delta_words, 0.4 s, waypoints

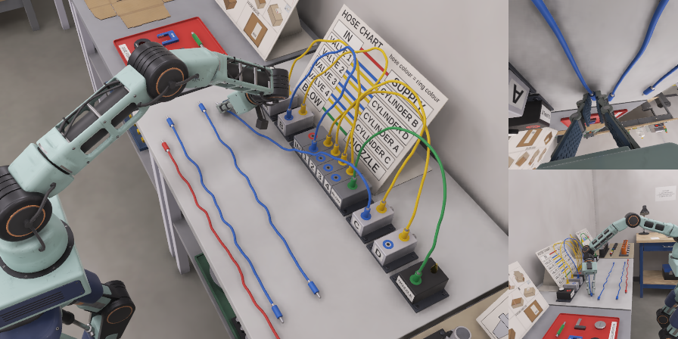R -78 1093 1170, -47 72 51, -72 2 -69, 12. Base. Camera 1121, 0 76 65, 100 0 0

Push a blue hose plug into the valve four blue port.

R right 24 up 132 near 74 tipnear 4 ccw 14 tipright 23 close 12 B500500500
